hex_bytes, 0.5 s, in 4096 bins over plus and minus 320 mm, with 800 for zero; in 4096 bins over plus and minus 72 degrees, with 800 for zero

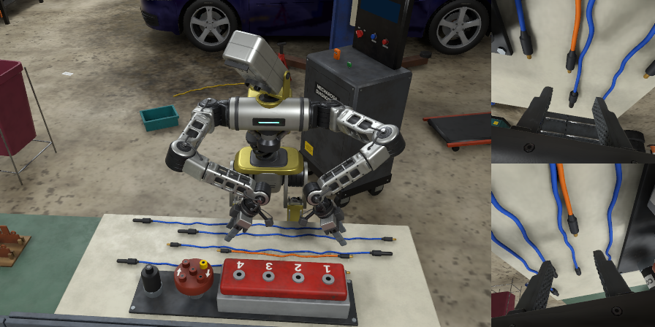R -76 1089 1103, -53 84 3, -6 -1 -100, 52. L 313 1089 1077, 52 85 -8, 14 0 99, 53. Base. Camera 1185, -1 58 81, 100 2 0

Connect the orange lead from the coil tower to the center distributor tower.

85D82992780E810804D7485D7CC9237D37FE7B9D64800800800
